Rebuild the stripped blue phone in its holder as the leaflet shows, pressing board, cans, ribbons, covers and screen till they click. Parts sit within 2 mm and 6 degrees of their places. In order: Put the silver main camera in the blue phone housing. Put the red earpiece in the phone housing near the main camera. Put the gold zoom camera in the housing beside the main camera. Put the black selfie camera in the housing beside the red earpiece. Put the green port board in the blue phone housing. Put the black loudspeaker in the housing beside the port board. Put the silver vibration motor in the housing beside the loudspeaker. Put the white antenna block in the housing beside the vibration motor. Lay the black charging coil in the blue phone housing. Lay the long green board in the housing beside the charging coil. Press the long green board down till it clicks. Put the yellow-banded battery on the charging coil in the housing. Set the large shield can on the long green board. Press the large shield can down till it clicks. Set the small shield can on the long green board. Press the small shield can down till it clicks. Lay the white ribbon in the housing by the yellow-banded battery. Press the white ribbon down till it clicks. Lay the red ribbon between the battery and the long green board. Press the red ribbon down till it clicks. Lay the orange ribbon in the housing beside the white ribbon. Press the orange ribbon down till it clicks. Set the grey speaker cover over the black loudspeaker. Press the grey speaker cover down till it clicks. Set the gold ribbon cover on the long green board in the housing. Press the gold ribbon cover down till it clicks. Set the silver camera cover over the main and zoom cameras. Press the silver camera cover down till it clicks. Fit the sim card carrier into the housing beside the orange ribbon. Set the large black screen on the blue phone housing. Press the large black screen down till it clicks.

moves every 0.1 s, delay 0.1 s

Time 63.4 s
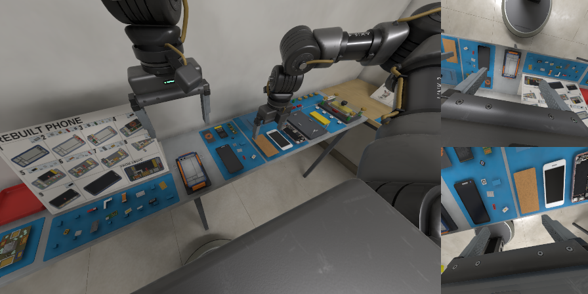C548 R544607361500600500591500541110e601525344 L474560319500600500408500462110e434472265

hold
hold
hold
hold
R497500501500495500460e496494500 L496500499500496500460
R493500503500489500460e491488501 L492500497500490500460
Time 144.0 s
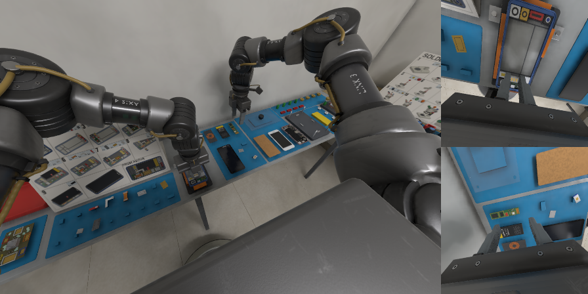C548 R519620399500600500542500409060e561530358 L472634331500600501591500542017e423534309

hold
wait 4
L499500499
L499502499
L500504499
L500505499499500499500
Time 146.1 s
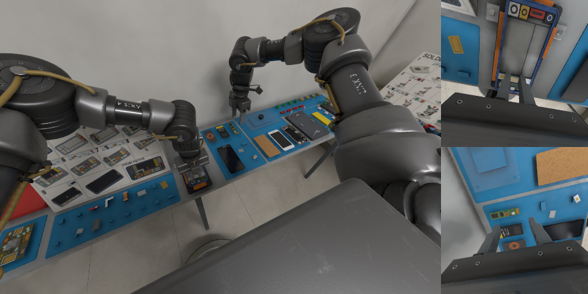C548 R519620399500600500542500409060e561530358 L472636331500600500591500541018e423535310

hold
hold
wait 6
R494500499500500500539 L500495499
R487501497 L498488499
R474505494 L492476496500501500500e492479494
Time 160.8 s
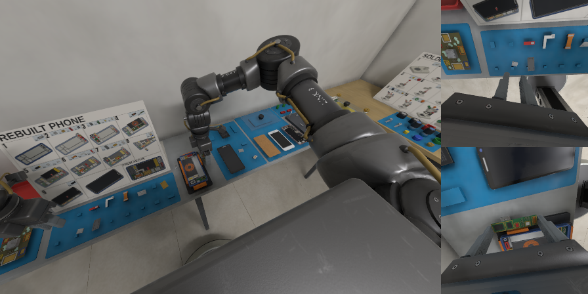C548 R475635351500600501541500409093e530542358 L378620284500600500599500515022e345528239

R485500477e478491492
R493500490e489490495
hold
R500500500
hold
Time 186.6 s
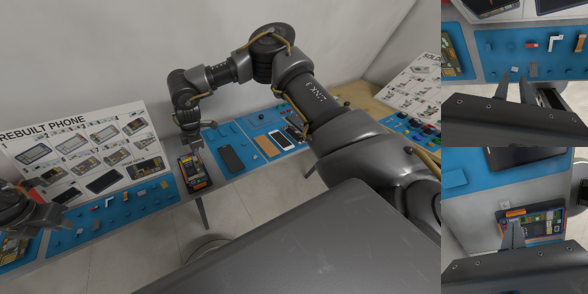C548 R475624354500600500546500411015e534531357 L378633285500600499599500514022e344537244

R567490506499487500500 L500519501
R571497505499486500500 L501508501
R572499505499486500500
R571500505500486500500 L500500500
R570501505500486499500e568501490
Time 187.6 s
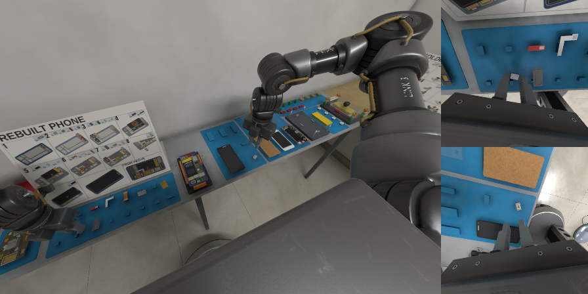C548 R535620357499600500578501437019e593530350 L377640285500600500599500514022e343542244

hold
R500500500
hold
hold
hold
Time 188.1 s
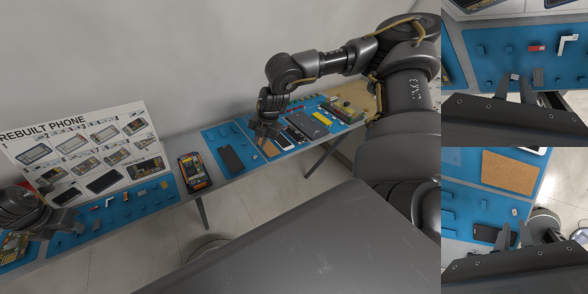C548 R538620357500600500579500439019e594530349 L377640285500600500599500514022e343542244

hold
L501502500
L501505501
L501507501
L500508500
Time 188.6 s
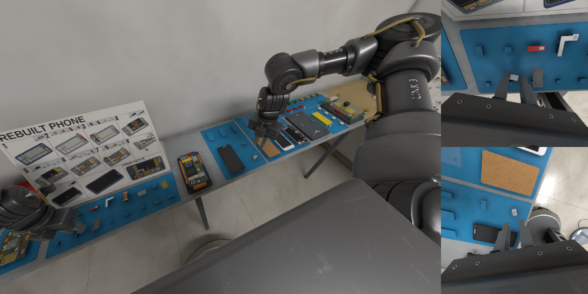C548 R538620357500600500579500439019e594530349 L378641285500600500599500514022e343543245

L500507499
L500505499
L500503500
hold
L500501500500499500493
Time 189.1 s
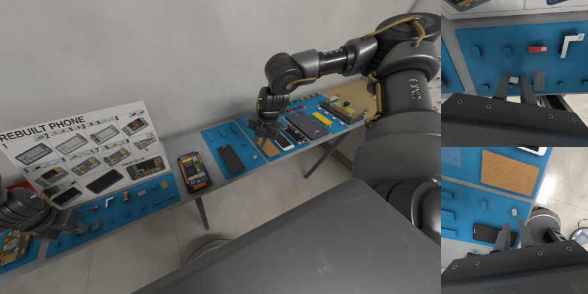C548 R538620357500600500579500439019e594530350 L378643285500600500599500514022e343544246

hold
hold
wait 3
L500495500
L501488500
L506480504
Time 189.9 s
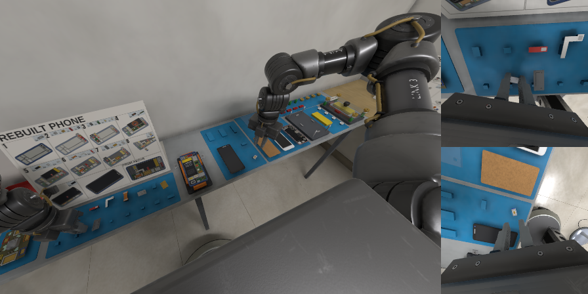C548 R538620357500600500579500439019e594530349 L378642285500600500599500515017e343543245

L514477509500499500500
L527482520500498500500
L540491529500497500500e520489548
L550498536500496500500e528492560
L555499540500495499500e535495563
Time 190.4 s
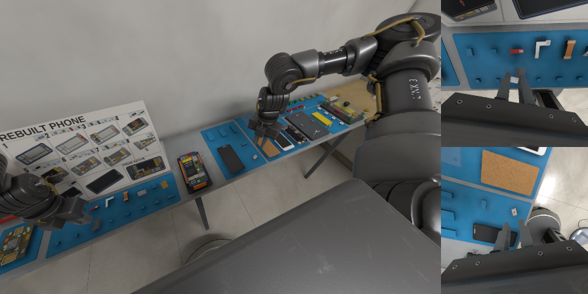C548 R538620357500600500579500439019e594530350 L390635293500600500598500518017e351537261

L557500541500495499500e541498562
L557499540500495500500
L558500540500495500500
L558500540500495500500
L557500540500495500500
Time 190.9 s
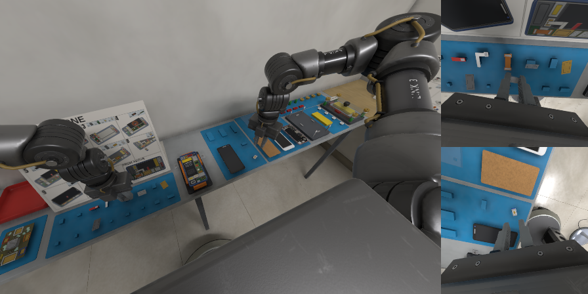C548 R538620357500600500579500439019e594530349 L418634312500600500597500526017e373537289

L556500540500495500500e555503540
L556499541501495500500e556502535
L556500540501495499500e556504530
L557500540501495499500
L556500540501495500500
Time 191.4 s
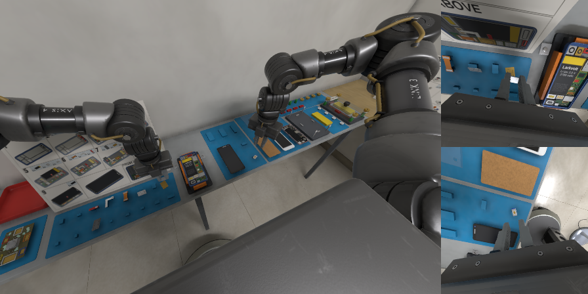C548 R538620357500600500579500439019e594530349 L446634332500600499594500534017e401539305

L552500537501495500500
L548499534500496500500
L537499526500497500500
L523500517501498500500
L509500508
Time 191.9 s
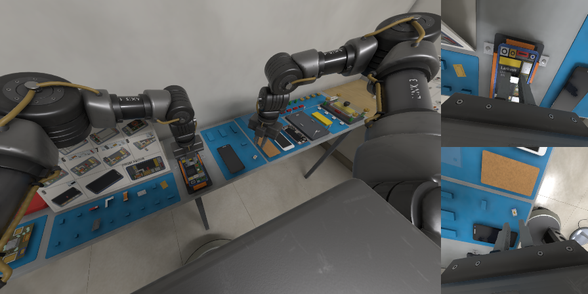C549 R537620357500600500579500439019e593530349 L469634347500600499591501541017e426542311

L502500503
hold
hold
L500500500
hold
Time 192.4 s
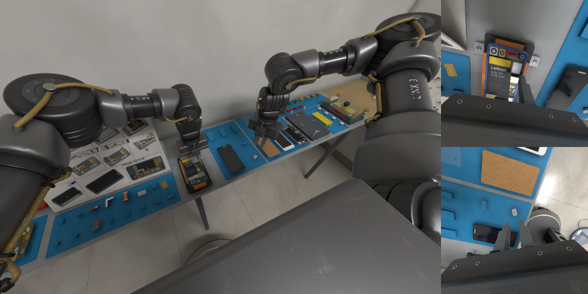C548 R538620357500600500579500439019e594530349 L470634348500600500591500541017e427543311

hold
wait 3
L499501499
L499502499
hold
L500501500
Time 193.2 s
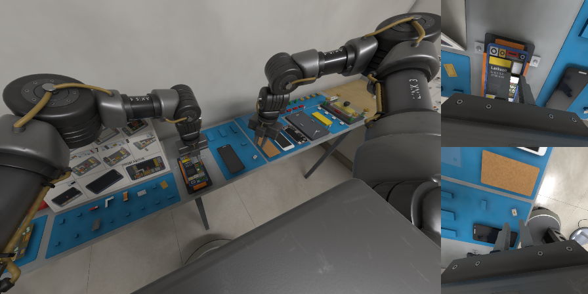C548 R538620357500600500579500439019e594530349 L470635348500600500591500541017e427543311

hold
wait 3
L500500500500501500505
hold
hold
hold
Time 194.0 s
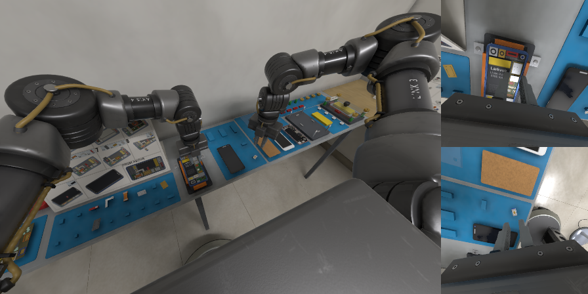C548 R538620357500600500579500439019e594530349 L470635348500600500591500540022e427543311

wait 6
L500499499
L500499499500500500478
L501499498
L501500496
L501502496
L500505498
L500507499
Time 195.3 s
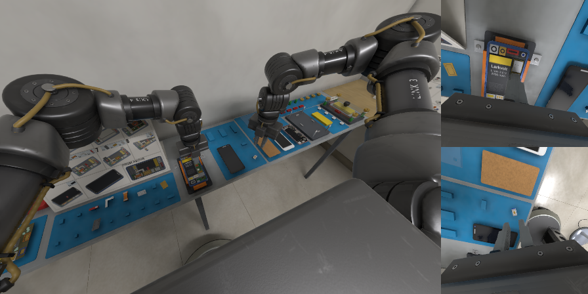C548 R538620357500600500579500439019e594530349 L471635347500600500591500541000e426543311

L500507500
L500507500
L500509500
L500510500499500500500
L500511500
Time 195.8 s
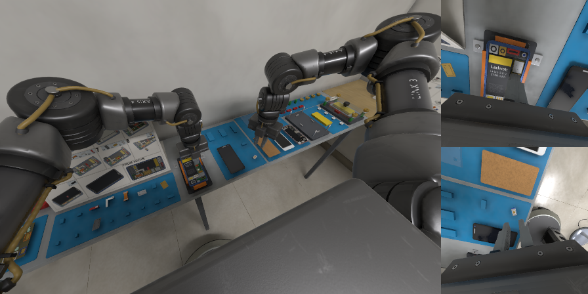C548 R538620357500600500579500439019e594530350 L470637348500600501591500541000e426544312

hold
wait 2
L500505500
L500499500
L498491498500498500500
L495483495500496500515
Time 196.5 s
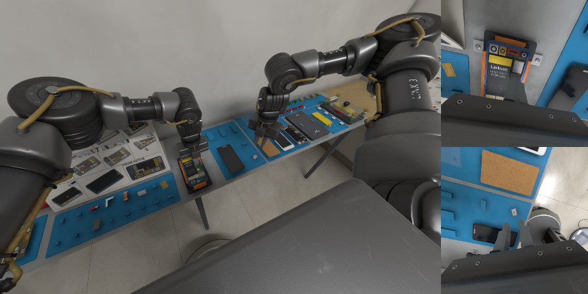C549 R538620357500600500579500439019e594530349 L471636347500600500591500541000e426543311

L484483488500490500500
L473490482500483500500e467491494
L459498475500475500500e453488489
L449501470500470500500e445491485
L444503468500467500500e440499481
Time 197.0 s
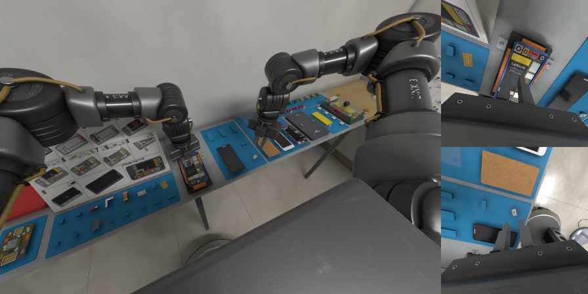C549 R538620357500600500579500439019e594530349 L458631339500600500577500563015e409538307

L441505468499466500500e438506477
L441507470499466499500e440508473
L441508471499466500500e443508470
L441508472500466500500e448504467
L441508472500466500500e453496464
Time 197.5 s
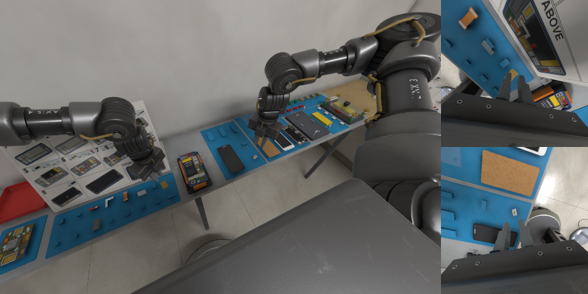C548 R538620357500600500579500439019e594530349 L430634325500600500531500595015e380541294

L440507472500465500500e455497461
L440507473499466500500e456502458
L443507477499468500500e462507460
L449507481500472500500e469505463
L462505487500479501500e479505473
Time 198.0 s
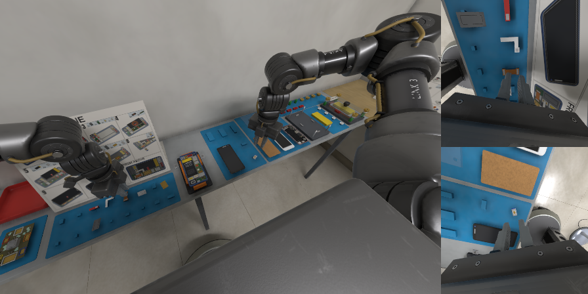C548 R538620357500600500579500439019e594530349 L402638313501600500475500597015e359542275

L475503492500487501500e486503482
L489502497500494500500
L496500500500498500500
hold
hold
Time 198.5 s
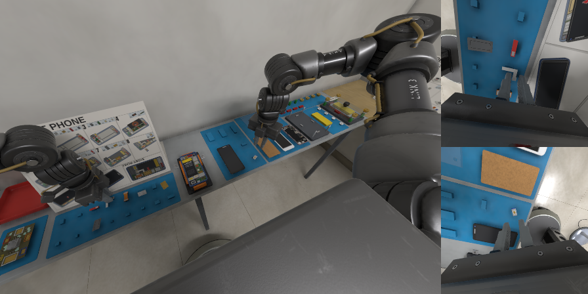C548 R538621357500600500579500439019e594530350 L392639311501600500459500591015e355543270

hold
L501501500
L501503500
L500504500
L500505500
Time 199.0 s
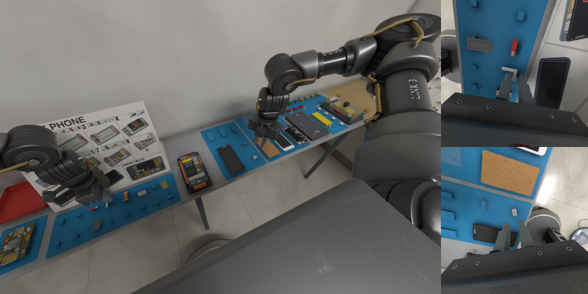C548 R538620357500600500579500439019e594530349 L393640311500600500459500591015e356544271

L500504500
hold
L500501500
L500501500500500500493
hold
hold
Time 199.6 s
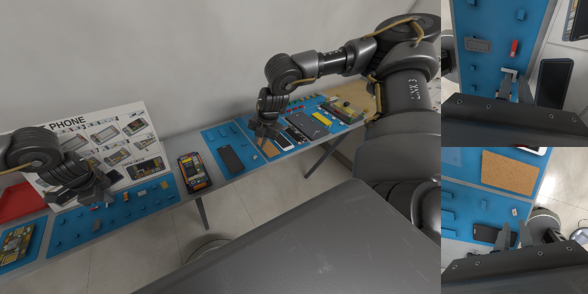C548 R538620357500600500579500439019e594530350 L393641311500600500459500591009e356544271

hold
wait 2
L500494500
L502488500
L510483503
L521483507
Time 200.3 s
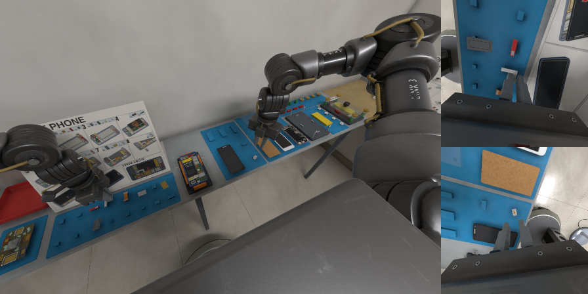C548 R538620357500600500579500439019e594530350 L394638311500600500459500591009e356542271

L537488514
L550495518e531495537
L560499522
L563500523
L563500523
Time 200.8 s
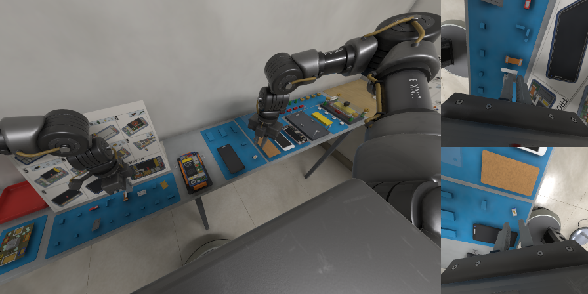C549 R538620357500600500579500439019e594530349 L417634319500600500459500591009e372540288

L564500522
L563499523e556501536
L563500523e558499532
L564500523e561497528
L563500522e563494523
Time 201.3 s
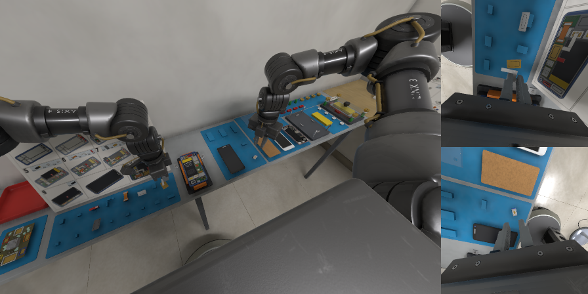C548 R538620357500600500579500439019e594530349 L445634329500600500459500591009e393541302

L560499521e560494518
L552499519
L540500514
L525500509
L511500504
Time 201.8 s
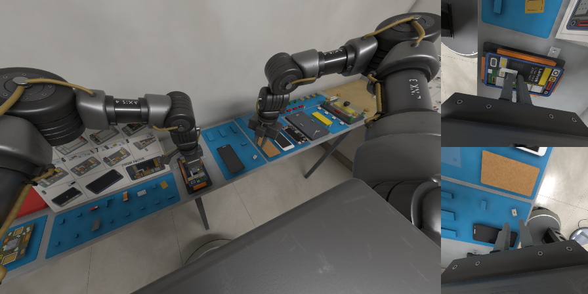C549 R537620357500600500579500439019e593530349 L471634338500600500459500591009e422540310

hold
hold
hold
hold
L500501501
L500502501
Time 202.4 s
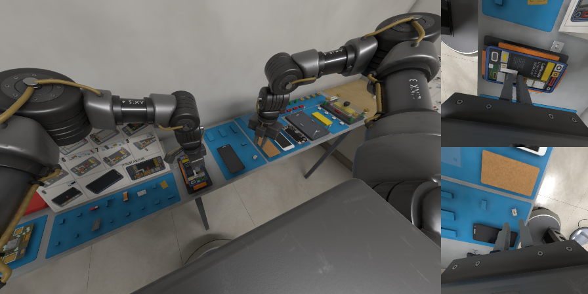C548 R538620357500600500579500439019e594530349 L472634338500600500459500591009e423540311

L500503501
L500504500
L500504500
L500503500
hold
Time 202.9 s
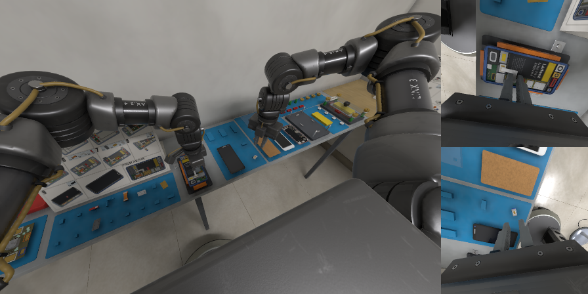C548 R538620357500600500579500439019e594530349 L472636338500600500459500591009e424542311

hold
hold
hold
hold
L500500500500500500504
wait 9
L499497499
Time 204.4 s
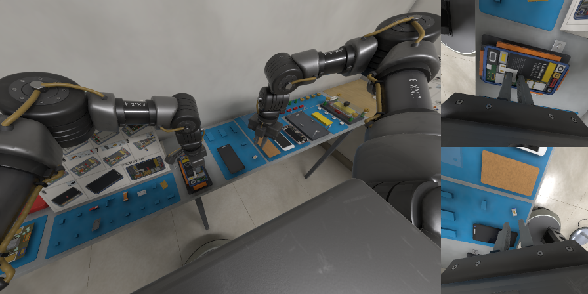C548 R538620357500600500579500439019e594530349 L472636338500600500459500591013e424542311

L500496499500500500487
L501496499
L503499499
L502502500
L501505500
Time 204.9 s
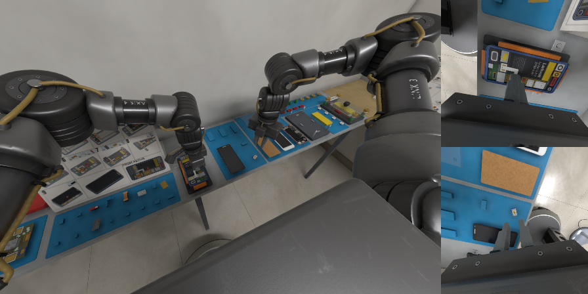C548 R538620357500600500579500439019e594530349 L473635338500600500460500591000e424541311

L500506500
L500506499
L500508499
L500510500
L500510499
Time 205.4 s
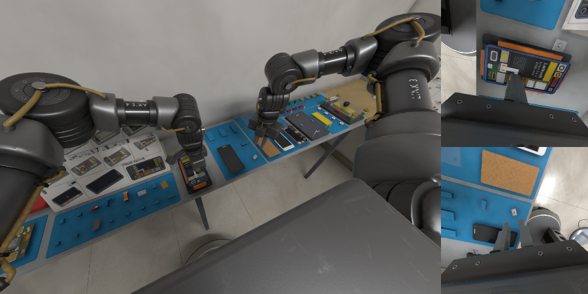C548 R538620357500600500579500439019e594530350 L473636339500600500459500591000e424542311

L500511499
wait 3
L500505499
L499498499
L496490497
L489483495500500500514
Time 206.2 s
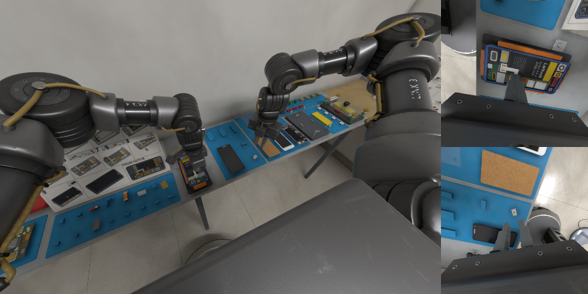C548 R538620357500600500579500439019e594530349 L473636338500600500460500591000e424542311

L474485488e475486494
L458493483e459488490
L444500478
L438502476
L434503473
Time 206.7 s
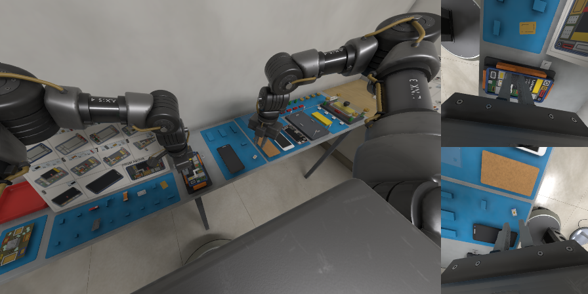C549 R538620357500600500579500439019e594530349 L455631331500600500460500591014e402537305

L435505472
L434507472e443500468
L435507473e448499465
L434507473
L435507473
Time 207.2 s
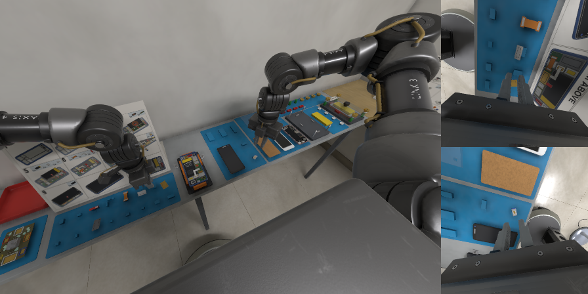C548 R538620357500600500579500439019e594530349 L423634319500600500460500591014e374537289

L435508472
L436507473e459502452
L438507474
L444506477
L457505482
